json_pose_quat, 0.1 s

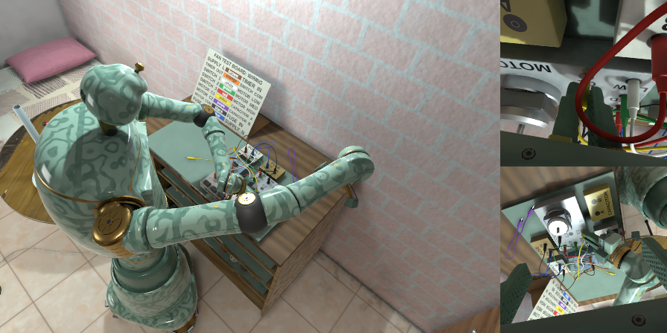R 594 -182 1177, -18 34 -92, -89 -46 0, 110. L 496 39 880, 61 22 -76, -33 94 0, 10. Base. Camera 207 -653 1948, 22 60 -77, 96 -26 7
{"right": {"position": [0.594, -0.182, 1.177], "rotation": [0.102, -0.837, 0.510, 0.171], "gripper": 0.110}, "left": {"position": [0.496, 0.039, 0.880], "rotation": [0.342, -0.158, 0.925, 0.059], "gripper": 0.010}, "base": [0.000, 0.000, 0.000]}

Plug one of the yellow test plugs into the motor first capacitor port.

{"left": {"position": [0.497, 0.039, 0.871], "rotation": [0.339, -0.159, 0.926, 0.057], "gripper": 0.000}}
